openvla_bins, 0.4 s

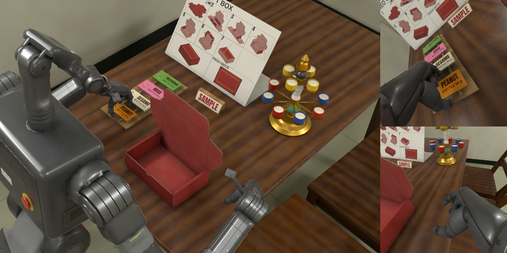R 133 206 1751, -48 26 84, 70 -46 55, 38, tips 16 10 124, 15 84 125, 7 44 74, -10 41 66, -22 39 60. L -245 -62 2049, -5 69 72, -69 50 -52, 38, tips 15 -10 124, 15 -83 125, 6 -44 74, -10 -40 66, -22 -39 60. Base. Camera 1468, 5 -69 -72

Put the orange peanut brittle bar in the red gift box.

128 128 128 128 128 128 103 128 128 128 128 128 128 128 128 128 128 128 128 128 128 128 128 128 128 128 128 128 39 129 120 127 129 138 127 128 128 126 128 128 126 129 127 126 128 128 128
